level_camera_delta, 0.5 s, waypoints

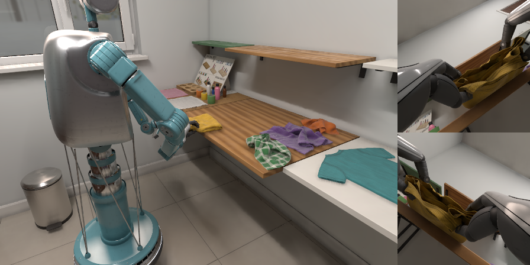R -29 523 1204, 63 31 72, 20 -95 23, 5, tips 15 38 123, 20 57 125, 4 57 125. L -88 520 1325, 94 30 13, -30 95 -4, 2, tips 16 -39 123, 23 -57 125, 4 -57 124. Base. Camera 1328, -1 41 91, 100 2 0

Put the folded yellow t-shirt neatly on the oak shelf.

R509464504490500509495t505534483i500478489m500488494 L509466503498500513498t504467482i496522489m501510495 B500500500
